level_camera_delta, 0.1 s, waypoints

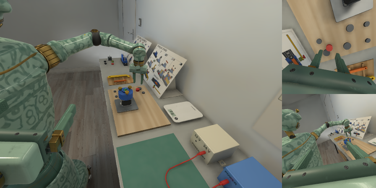R -189 166 186, -11 8 99, 99 13 10, 110. L -1 417 787, 0 100 0, -97 0 26, 42. Camera 1322, 3 55 84, 100 -5 0

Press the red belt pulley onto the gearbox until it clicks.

R500500500 L499525499500501500500
